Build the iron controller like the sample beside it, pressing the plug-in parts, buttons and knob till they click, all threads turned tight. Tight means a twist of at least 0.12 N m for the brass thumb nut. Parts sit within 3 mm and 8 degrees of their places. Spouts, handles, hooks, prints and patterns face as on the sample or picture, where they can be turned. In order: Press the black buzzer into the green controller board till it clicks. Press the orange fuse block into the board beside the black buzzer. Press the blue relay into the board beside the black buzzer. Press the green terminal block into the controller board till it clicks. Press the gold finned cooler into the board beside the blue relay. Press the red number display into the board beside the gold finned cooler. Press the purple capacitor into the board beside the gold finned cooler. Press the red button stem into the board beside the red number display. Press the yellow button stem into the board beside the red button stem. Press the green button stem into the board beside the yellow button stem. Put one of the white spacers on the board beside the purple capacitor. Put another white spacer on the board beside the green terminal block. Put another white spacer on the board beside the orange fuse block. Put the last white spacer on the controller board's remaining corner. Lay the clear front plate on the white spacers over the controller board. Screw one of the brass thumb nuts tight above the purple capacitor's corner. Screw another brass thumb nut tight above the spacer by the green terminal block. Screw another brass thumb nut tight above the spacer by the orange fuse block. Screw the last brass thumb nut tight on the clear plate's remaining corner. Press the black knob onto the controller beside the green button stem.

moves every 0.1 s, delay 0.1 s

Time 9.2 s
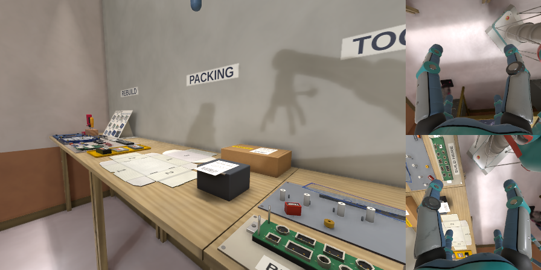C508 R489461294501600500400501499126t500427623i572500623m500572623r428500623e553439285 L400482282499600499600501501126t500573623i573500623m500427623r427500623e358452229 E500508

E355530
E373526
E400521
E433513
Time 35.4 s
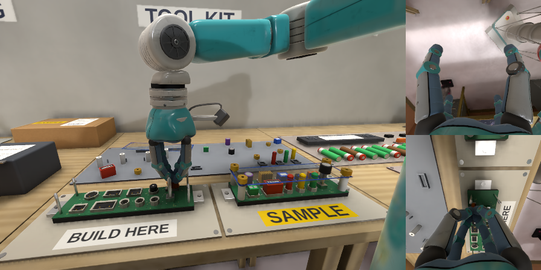C517 R486541317500600501439501421000t500494624i507500624m500504622r495500623e550474348 L389477194500600499569501572126t500573623i573500623m500427623r427500623e397448127 E454517

R500513500499500500500i457500451
R500515500t500533470
R500517500
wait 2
R500508500499500500500
R501500500500500500500i457500452m500462456r541500453
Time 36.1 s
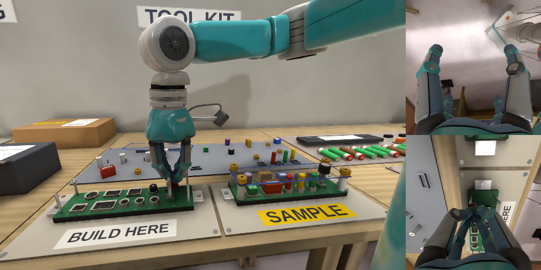C517 R486541318500600501439501421000t500494623i507500624m500503622r495500623e550474348 L389478194500600499569501572126t500573623i573500623m500427623r427500623e396448127 E454517

R501499500t500525480i465500467m500469471r534500468
R500498499t500507494i487500489m500489491r513500489
R500498499500500501500t500493500i505500499m500507500r495500499
Rt500492501i507500500m500509501r493500500
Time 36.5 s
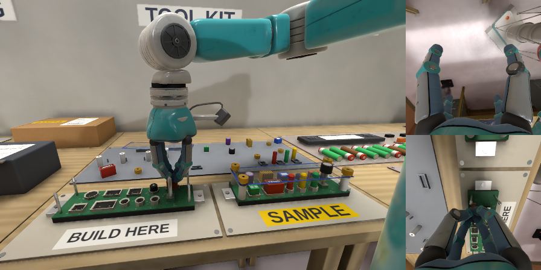C517 R486541317500600501439501421000t500495623i506500624m500504622r494500624e550474348 L389477194500600499569501572126t500573623i573500623m500427623r427500623e397448127 E454517

Rr494500500
hold
hold
R501498499t500499500
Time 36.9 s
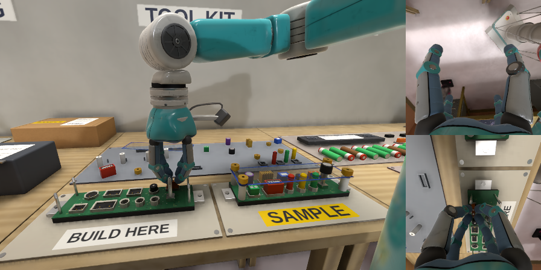C517 R486541317500600501439501421012t500487624i513500623m500513623r487500623e551474348 L389477194500600499569501572126t500573623i573500623m500427623r427500623e397448127 E454517

R501494500
R500490500t500497499i503500499m500503500r497500500
R500488500499500500500t500495500i506500500m500506500r494500501
R500489499t500495500r495500500
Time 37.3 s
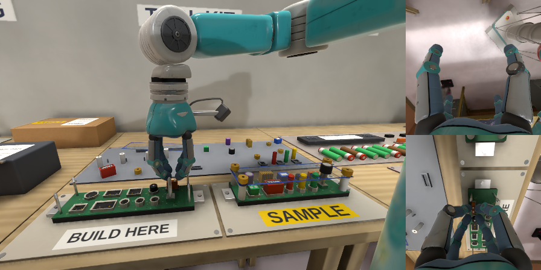C517 R486538317500600501439501421015t500486623i514500623m500514623r486500623e551473348 L389477194500600499569501572126t500573623i573500623m500427623r427500623e397448127 E454517

R500493500i504500500m500504500
hold
Rr499500500
hold
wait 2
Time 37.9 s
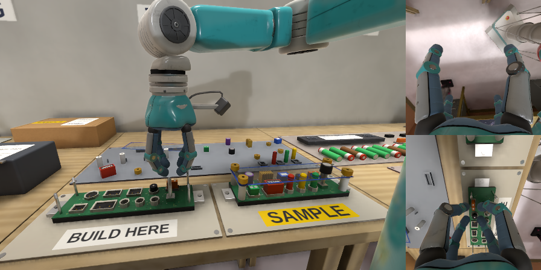C517 R486536317500600500439500421024t500481623i519500623m500519623r482500623e551472348 L389477194500600499569501572126t500573623i573500623m500427623r427500623e397448127 E454517

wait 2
R500503499t500506500i495500500m500495500r505500500
R499508499
R499510500t500506500m500495500
R500509500t500505500i495500500m500494500r505500500
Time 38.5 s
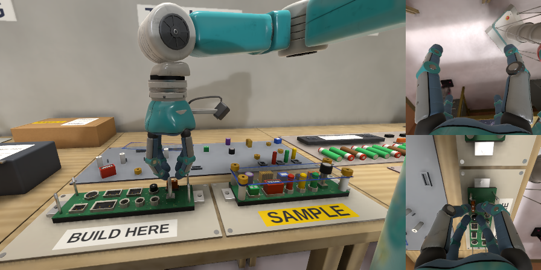C517 R486539317500600500439500421016t500486624i515500623m500515623r485500623e551473348 L389477194500600499569501572126t500573623i573500623m500427623r427500623e397448127 E454517

Ri495500500m500495500r505500500
R500501499t500504498i494500498m500494498r506500498
R500499500t500511494i485500492m500485492r515500492
Rt500505500i495500500m500495500r505500500
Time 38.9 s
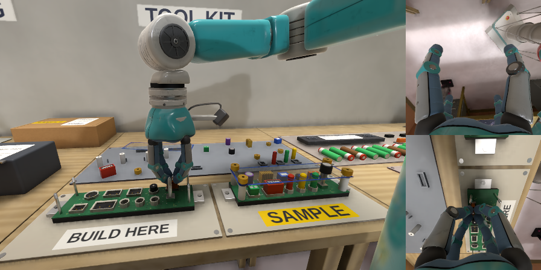C517 R485541317500600500439500421005t500491623i510500622m500510623r490500622e550474348 L389477194500600499569501572126t500573623i573500623m500427623r427500623e397448127 E454517

Rt500502501
Rt500502501m500498501
Rt500505500i495500500m500495500r505500500
R500500499t500505497i493500496m500493496r507500496
R500502499t500506497i492500496m500492496r508500496
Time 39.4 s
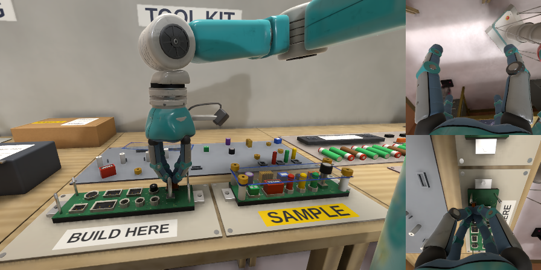C517 R485541317500600500439500421002t500493624i508500624m500508624r492500624e550474348 L389477194500600499569501572126t500573623i573500623m500427623r427500623e397448127 E454517

R501505500t500507497i492500496m500491496r509500496
R501507500t500509495i489500494m500488494r511500494
R501509500t500510495i488500494m500488494r512500494
R502511500t500511494i487500493m500487492r514500492
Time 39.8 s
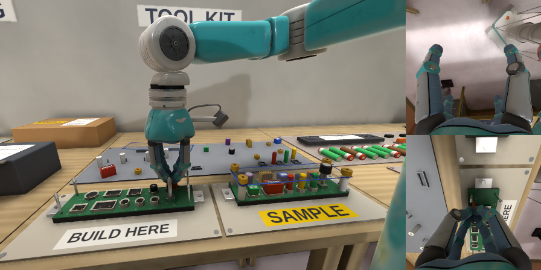C517 R485541317499600501439500421000t500494624i507500623m500506624r493500624e550475348 L389477194500600499569501572126t500573623i573500623m500427623r427500623e397448127 E454517

R502512500i486500493m500485492r515500492
R502514499t500512493i484500491m500484491r516500491
R501515499t500513492i483500490m500483490r517500490
Rt500514492i482500489m500482489r518500489
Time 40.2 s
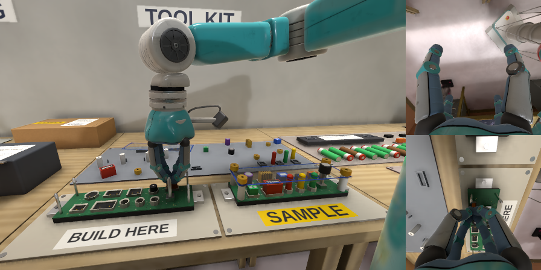C517 R485541318499600501439500421000t500494624i507500623m500506623r494500624e550475348 L389478194500600499569501572126t500573623i573500623m500427623r427500623e397448127 E454517

Rt500515491i481500488m500481488r520500488
R502515500i480500488m500479487r521500487
Rt500517490i479500487m500478486r522500486
R501511499t500517489i478500485m500477485r523500485
R501503499500500499500t500518488i477500484m500476483r524500483
R501499499500500500500t500516489i479500486m500479485r521500485
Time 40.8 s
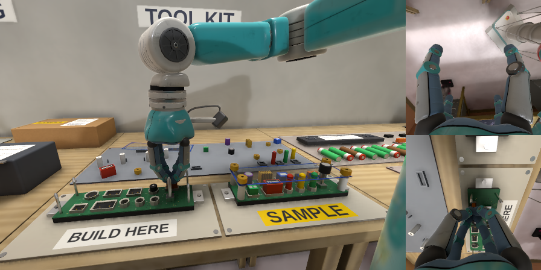C517 R485541317499600501439500421000t500494624i506500623m500505623r494500623e550475348 L389477194500600499569501572126t500573623i573500623m500427623r427500623e397448127 E454517

Rt500507494i490500493m500490492r510500492
Rt500496498i502500498m500503498r498500498
Rt500493500i507500500m500507500r493500500
Rt500494500
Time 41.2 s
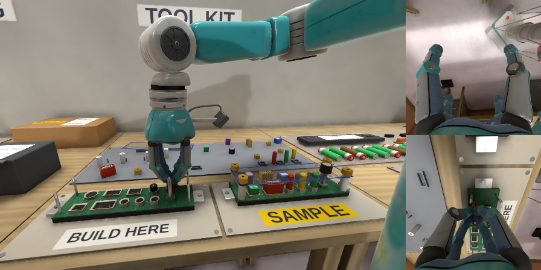C517 R485541317499600501439500421002t500492623i508500622m500508622r492500622e550475348 L389477194500600499569501572126t500573623i573500623m500427623r427500623e397448127 E454517

Rm500505501
hold
hold
R500494500
R500487500e500489500
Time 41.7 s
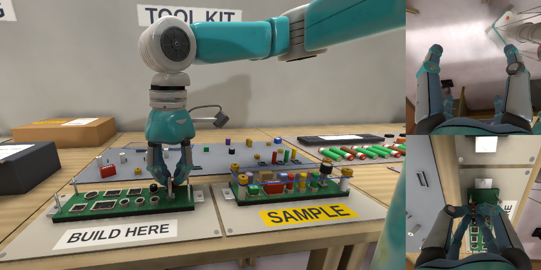C517 R485541317499600501439500421013t500487623i513500623m500513623r487500623e550475348 L389477194500600499570501572126t500573623i573500623m500427623r427500623e397448127 E454517

R506480504
R515475512500502500500
R525477521500504500500
R533485529500505500500
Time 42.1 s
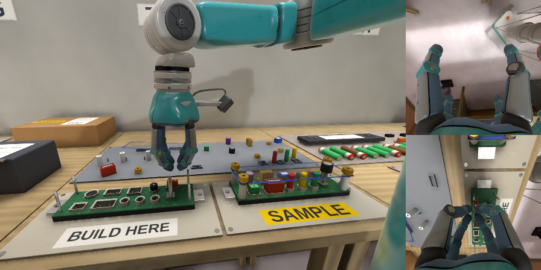C517 R488533320499600501438500422013t500487623i513500623m500513623r487500623e555469347 L389477194500600499569501572126t500573623i573500623m500427623r427500623e397448127 E454517

R538493533500505500500t500491500i509500500m500508500r491500500
R539497534500506500500m500509500
R539499535500507499500t500492500
R539499535500508499500
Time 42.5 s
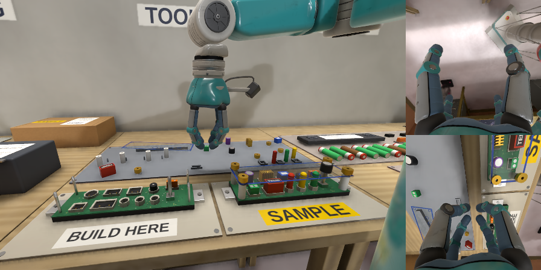C517 R503529333499600501432500427023t500481623i518500623m500518623r482500623e575463344 L389477194500600499569501572126t500573623i573500623m500427623r427500623e397448127 E454517

R539499534500508500500r498500500
R539499534500508500500i501500500
R539499534500509500500
R539499535500509500500
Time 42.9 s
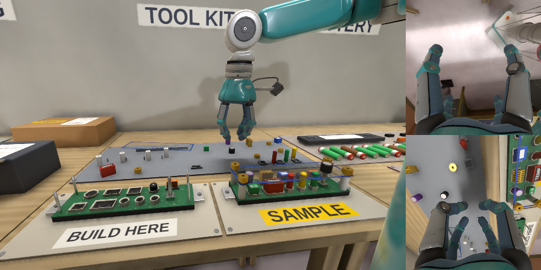C517 R520530349499600501423500436031t500478623i522500623m500522623r478500623e591459336 L389477194500600499569501572126t500573623i573500623m500427623r427500623e397448127 E454517

R539499535500508500500
R539499534500508500500
R539499534500508499500
R539498535500508499500
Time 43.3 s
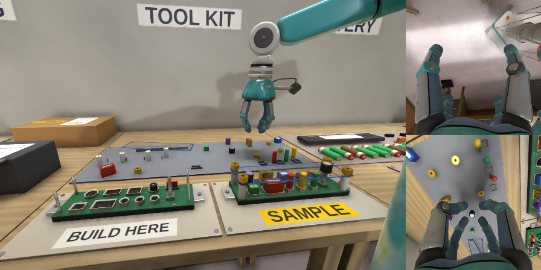C517 R537530364499600500415499447031t500478623i522500623m500522623r478500623e599456330 L389477194500600499569501572126t500573623i573500623m500427623r427500623e397448127 E454517

R539499535500507500500
R539500534500506500500
R536502532500505500500
R533506529500504500500
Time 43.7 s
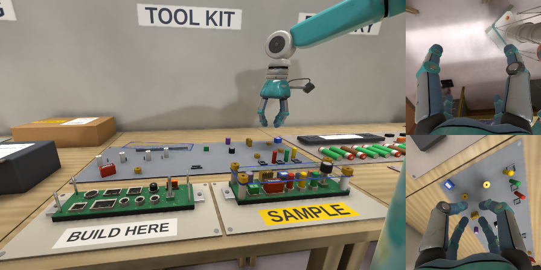C517 R555530380500600500410500456031t500478623i522500623m500522623r478500623e601455328 L389477194500600499569501572126t500573623i573500623m500427623r427500623e397448127 E454517

R524510522500503500500
R513513512
R504510504
R501504500
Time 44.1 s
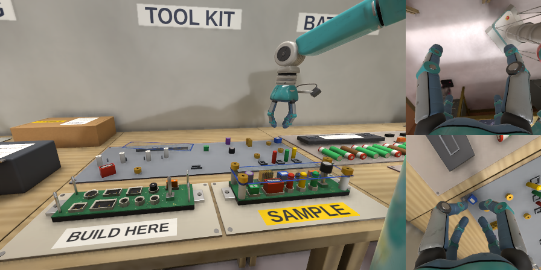C517 R565534390499600500408499460031t500478623i522500623m500522623r478500623e600458330 L389477194500600499569501572126t500573623i573500623m500427623r427500623e397448127 E454517

hold
hold
hold
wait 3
R500506500500504500500
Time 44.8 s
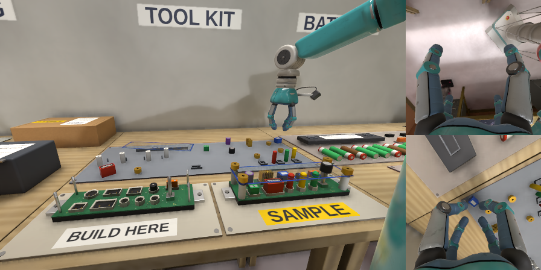C517 R565536390500600500408500460031t500478623i522500623m500522623r478500623e600458330 L389477194500600499569501572126t500573623i573500623m500427623r427500623e397448127 E454517

R501513499500507500500
R501518499500507500500e496502504
R501520500500506500500t500504500i496500500m500496500r504500500
R500516500t500512500i488500500m500488500r512500500
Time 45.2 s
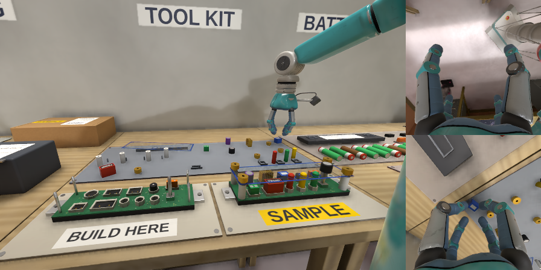C517 R566541389500600500405500467031t500478623i522500623m500522623r478500623e599459331 L389477194500600499570501572126t500573623i573500623m500427623r427500623e397448127 E454517

R501511499m500488500r512500500
Rt500503499i495500498m500494498r505500498
R500500500t500508495i487500492m500485491r514500492
Rt500517489i478500484m500474482r523500484
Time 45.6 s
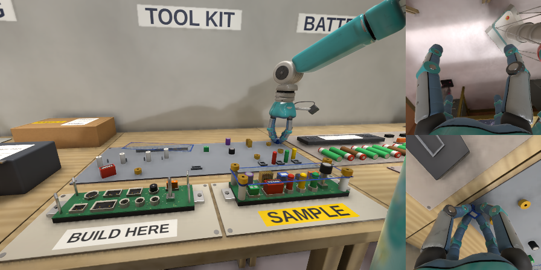C517 R566546390500600500405500470017t500486624i513500624m500516624r486500624e598461332 L389477194500600499569501572126t500573623i573500623m500427623r427500623e397448127 E454517

Rt500521486i474500481m500470478r527500480
Ri475500483m500471480r525500482
Rm500472480
hold
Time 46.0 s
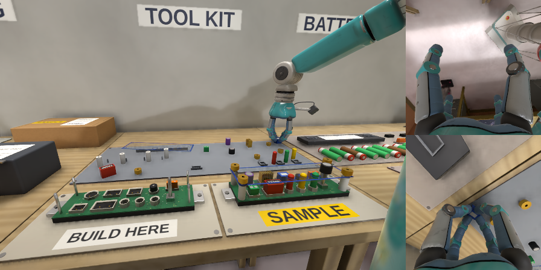C517 R566547390500600500405500470014t500487622i512500621m500514622r488500621e598461332 L389477194500600499569501572126t500573623i573500623m500427623r427500623e397448127 E454517

Rt500519488
hold
R500497499
R500491499
R498483498
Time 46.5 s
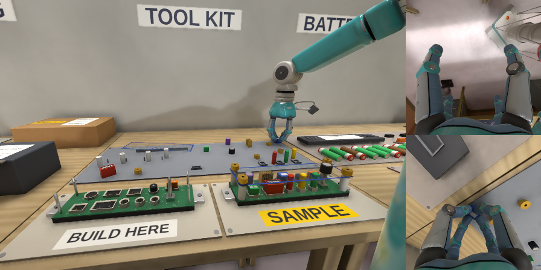C517 R566546390500600500405500470014t500487622i512500621m500514622r488500621e598461332 L389477194500600499569501572126t500573623i573500623m500427623r427500623e397448127 E454517

R490477491500501500500
R480475483500502499500
R469481475500502500500
R462490470500503500500
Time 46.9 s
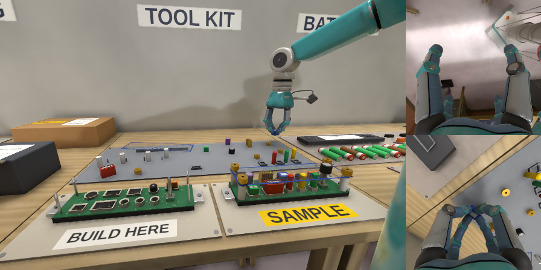C517 R559537385500600500404500472014t500487622i511500621m500514622r488500621e600458330 L389477194500600499569501572126t500573623i573500623m500427623r427500623e397448127 E454517

R459496468500503500500
R458499467500503500500t500519487i477500484
R458499467500504500500
R458499467500504500500
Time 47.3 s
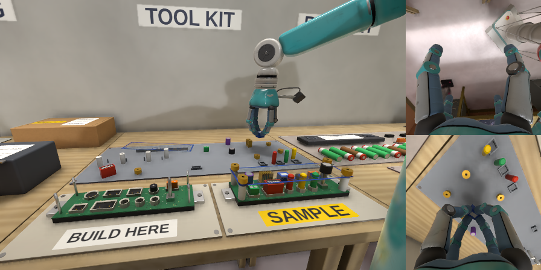C517 R541536370501600501403501476014t500487622i512500621m500514622r488500621e598457331 L389477194500600499569501572126t500573623i573500623m500427623r427500623e397448127 E454517

R458499467499504500500
R459499467499504501500
R459499467500504501500e475507515
R459499467500504500500e471507516
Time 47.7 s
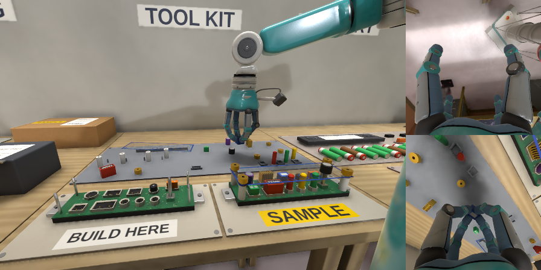C517 R523536356500600500402500482014t500487622i512500621m500514622r488500621e591461336 L389477194500600499570501572126t500573623i573500623m500427623r427500623e397448127 E454517

R458499468500505500500e468508516
R458500468500505500500
R458499467499504501500
R458499467499504501500
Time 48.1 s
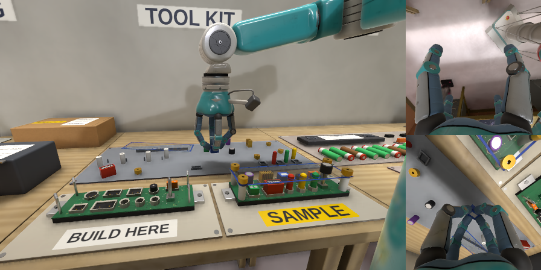C517 R504536341501600500401501488014t500487622i512500621m500514622r488500621e577465343 L389477194500600499569501572126t500573623i573500623m500427623r427500623e397448127 E454517

R458499467500504500500i477499485m500471479r524499483
R458499467500504500500
R458499467500503501500
R460500468500503501500
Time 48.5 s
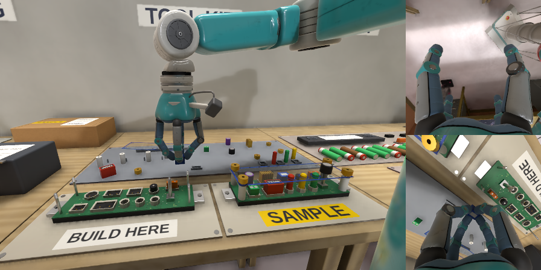C517 R485536327500600500400500494014t500487622i512500621m500514622r488500621e557470347 L389477194500600499569501572126t500573623i573500623m500427623r427500623e397448127 E454517

R463503470e454507496
R468508474500502500500e457506493
R480512484e474507495
R491512493e490509498
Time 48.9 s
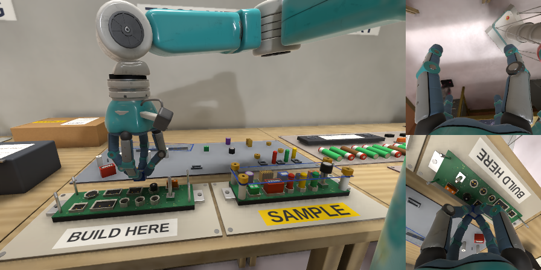C517 R470538315500600500400500497014t500487622i512500621m500514622r488500621e536473346 L389477194500600499569501572126t500573623i573500623m500427623r427500623e397448127 E454517

R499508498
hold
hold
hold
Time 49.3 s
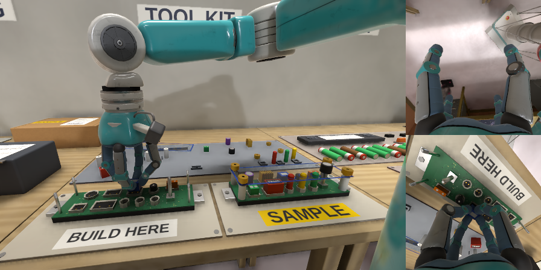C517 R469542314500600500400500498014t500487622i512500621m500514622r488500621e533476345 L389477194500600499570501572126t500573623i573500623m500427623r427500623e397448127 E454517

hold
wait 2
R500499499500498500500t500520487i478499486r524499484
R500500499500496500500
R500500500500497500500
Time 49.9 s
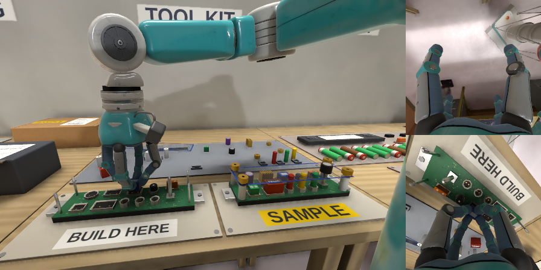C517 R469542314500600500400500496014t500487622i512500621m500514622r488500621e533476345 L389477194500600499569501572126t500573623i573500623m500427623r427500623e397448127 E454517

R500500500i478499486r524499484
R501501499i478499486r524499484
R501501499i478499486r524499484
R500502500i478499486r524499484
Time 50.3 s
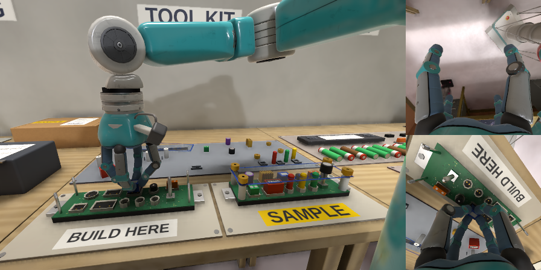C517 R469543314500600500400500494014t500487622i512500621m500514622r488500621e533476345 L389477194500600499569501572126t500573623i573500623m500427623r427500623e397448127 E454517

R500502500i478499486r524499484
Ri478499486r524499484
Ri478499486r524499484
Ri478499486r524499484
Ri478499486r524499484
Rt500523483i473499481m500467473r528499479
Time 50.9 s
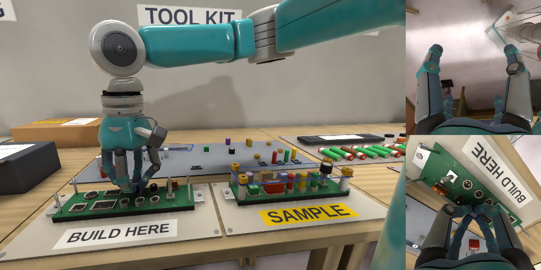C517 R469543314500600500400500494014t500487621i511500621m500514622r488500621e533477345 L389477194500600499569501572126t500573623i573500623m500427623r427500623e397448127 E454517

Rt500528477i466499471m500461462r535499469
Rt500523483i472499479m500467473r529499477
Rt500508495i490500494m500487493r511500494
Rt500499500i501500500m500501500r499500500
Rt500498500i502500500m500502500r498500500
Rt500497500i503500500m500503500r497500500
hold
R500499499t500498500i502500500m500502500r498500500
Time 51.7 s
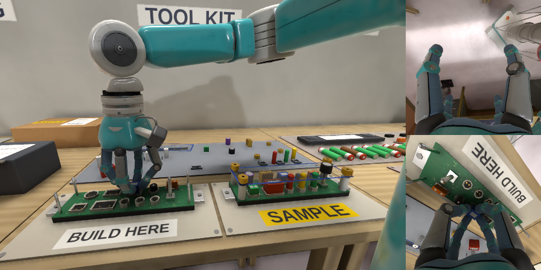C517 R469543314500600500400500494019t500484622i514500621m500516622r486500622e533477345 L389477194500600499569501572126t500573623i573500623m500427623r427500623e397448127 E454517

Rt500499500m500501500
R500497500t500499501i503500501m500502501r497500501
R501492500t500498501i504500501r496500501
R501488499t500498501
